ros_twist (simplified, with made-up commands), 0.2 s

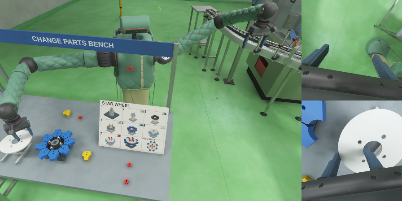R 653 -705 105, 0 0 -100, 48 -88 0, 59. L 418 737 515, 0 0 -100, 0 -100 0, 110. Base. Camera 1390 -73 970, -74 12 -66, 14 99 3

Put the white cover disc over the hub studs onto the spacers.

right_twist: {linear: {x: 0.038, y: 0.231, z: 0.048}, angular: {x: 0.00, y: 0.00, z: 0.00}}
right_gripper: {position: 0.049}
left_twist: {linear: {x: 0.000, y: 0.000, z: 0.000}, angular: {x: 0.00, y: 0.00, z: 0.00}}
left_gripper: {position: 0.110}
cmd_vel: {linear: {x: 0.000, y: 0.000}, angular: {z: 0.00}}
